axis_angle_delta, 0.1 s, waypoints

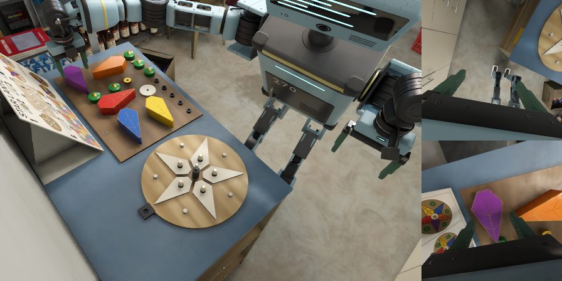R 516 -694 70, 0 1 -100, -98 20 0, 76. L 377 251 238, 0 0 -100, 0 -100 0, 110. Base. Camera 934 151 784, -53 -30 -79, -59 80 9

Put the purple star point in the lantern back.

right position: 0.5 0.0 -3.4; rotation: -0.10 0.05 0.99 0.3
left position: 0.0 0.0 0.0
base: 0.0 0.0 0.0
